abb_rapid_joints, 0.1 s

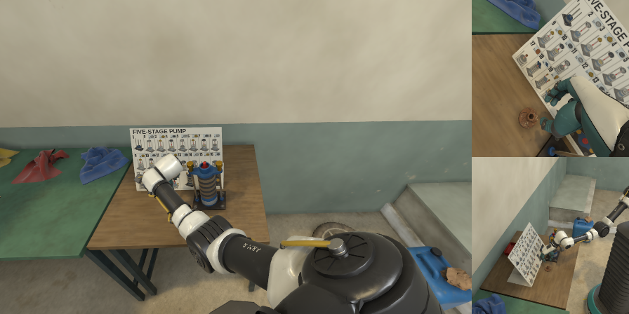R joints 41 -3 51 -14 -57 20, 662 -222 106, -1 0 -100, 97 -25 -1, 30, tips 15 25 124, 24 69 125, 7 70 125, -10 40 66, -21 39 60. Torso joints 444. Base. Head -42 41. Camera 56 -59 756, 56 -50 -65, -67 -75 0
MoveAbsJ [41.4,-3.4,50.8,-14.5,-57.3,19.8], vmax, fine, tool0;
g_MoveTo 30.0;
Set_thumb [15.2,24.5,124.0];
Set_index [23.9,69.4,125.4];
Set_middle [6.7,69.7,125.0];
Set_ring [-9.8,40.4,66.0];
Set_little [-21.4,38.8,59.5];
Set_torso [444.2];
Set_base [0.0,0.0,0.0];
Set_head [-41.7,40.6];

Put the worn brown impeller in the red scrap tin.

MoveAbsJ [42.0,-3.5,41.6,-16.6,-48.5,23.5], vmax, fine, tool0;
g_MoveTo 30.5;
Set_thumb [15.1,24.5,124.0];
Set_index [23.2,69.3,125.4];
Set_ring [-9.9,40.4,66.1];
Set_little [-20.8,39.5,59.6];
Set_base [0.0,-0.2,0.0];
